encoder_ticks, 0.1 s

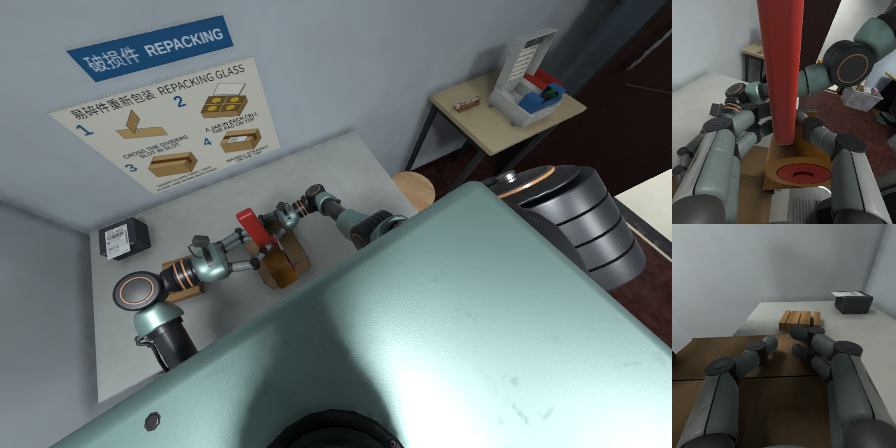R joints 22 -3 40 81 -84 -27, 485 24 140, 0 99 -14, 100 0 0, 13, tips 0 -15 145, 12 14 146, -12 16 147. L joints -9 -2 119 73 -96 30, 360 5 323, 1 -96 -27, -98 -6 18, 16, tips 0 18 145, 12 -16 146, -12 -15 146. Torso joints 841. Base. Camera 103 -33 821, 37 -24 -90, -54 -84 0
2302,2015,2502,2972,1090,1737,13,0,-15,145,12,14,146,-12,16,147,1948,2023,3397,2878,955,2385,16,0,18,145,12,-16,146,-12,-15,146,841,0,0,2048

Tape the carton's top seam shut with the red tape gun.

2301,2016,2506,2971,1089,1741,13,0,-16,145,12,14,147,-12,16,146,1948,2022,3392,2867,959,2361,1,0,-6,134,12,4,137,-12,-1,141,840,0,0,2048
